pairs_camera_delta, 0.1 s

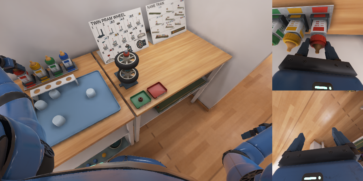R 679 274 708, 0 57 82, -99 -10 7, 94. L -728 -126 750, -16 11 98, -94 28 -19, 53. Base. Head 7 55. Camera 1448, 0 -58 -82

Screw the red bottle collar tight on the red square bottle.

R: position x=+0 y=+0 z=+0 rotation rx=+0.0 ry=+0.0 rz=+0.0 | L: position x=+1 y=-1 z=+1 rotation rx=+0.0 ry=+7.9 rz=+11.3 grip=+11 | base forward=+0 left=+0 turn_left=+0.0
